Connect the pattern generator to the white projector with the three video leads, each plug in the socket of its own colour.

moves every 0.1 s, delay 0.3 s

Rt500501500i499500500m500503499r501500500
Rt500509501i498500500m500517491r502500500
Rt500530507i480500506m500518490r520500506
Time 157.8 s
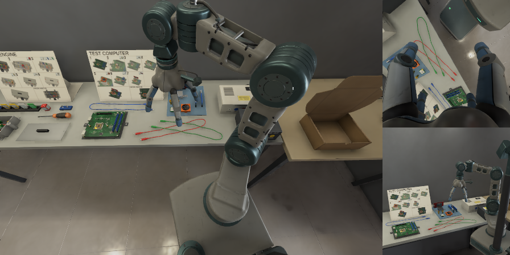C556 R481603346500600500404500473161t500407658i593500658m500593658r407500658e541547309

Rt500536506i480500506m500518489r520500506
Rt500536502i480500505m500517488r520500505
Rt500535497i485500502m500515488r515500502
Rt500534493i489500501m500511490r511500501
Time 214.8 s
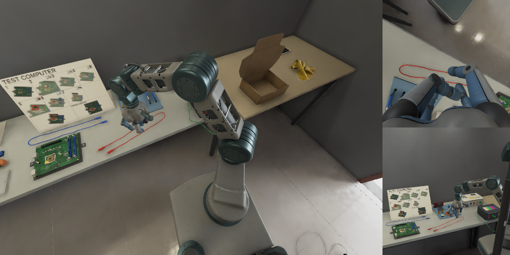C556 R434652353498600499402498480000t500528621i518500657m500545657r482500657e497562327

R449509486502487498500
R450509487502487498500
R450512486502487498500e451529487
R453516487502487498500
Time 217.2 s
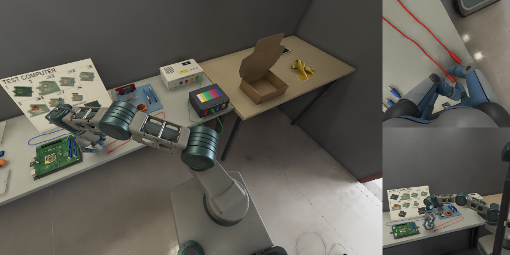C556 R381676342508600506421510439000t500528621i518500657m500545657r482500657e443594318

hold
hold
Ri484500493r516500493
hold
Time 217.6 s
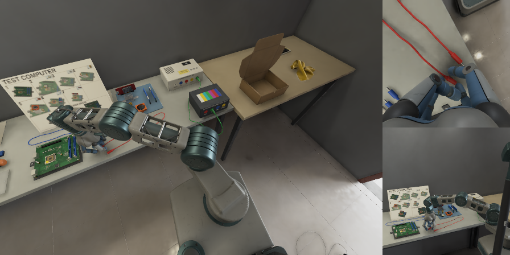C556 R381678342507600506421509439000t500528621i518500657m500545657r482500657e442595319

Ri485500493m500501501r515500493
Ri484500491r516500491
Ri484500490r516500490
hold
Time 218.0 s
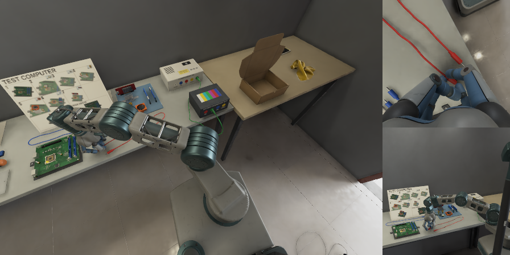C556 R381678342507600506421509439000t500528621i511500655m500545657r489500655e442595319

hold
Rm500501500
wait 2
R502489501500502500500
R503478502499504501500
R507469506498509503500m500499500e516486510
R512467510497514505500
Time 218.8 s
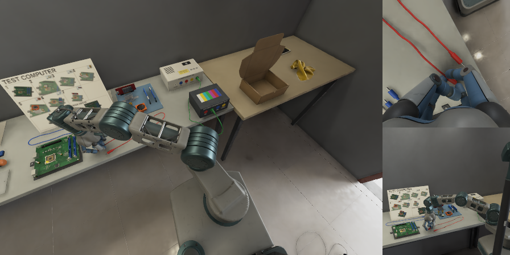C556 R381678342507600506421509439000t500528621i510500654m500545658r490500655e443595319

R514470512496517506500
R514475511496517507500
R513479511496517507500
R513481511496517507500
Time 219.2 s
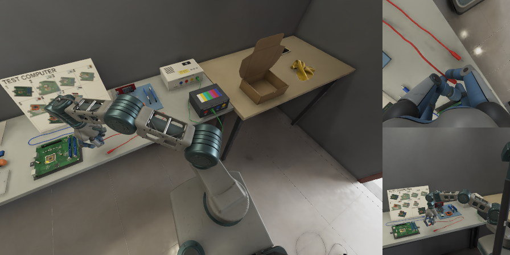C556 R383667344504600503414504449000t500528621i510500654m500545658r490500655e449589322

R513484510497515507500
R511486507498512506500
R508489506499510504500
R505493505499507503500
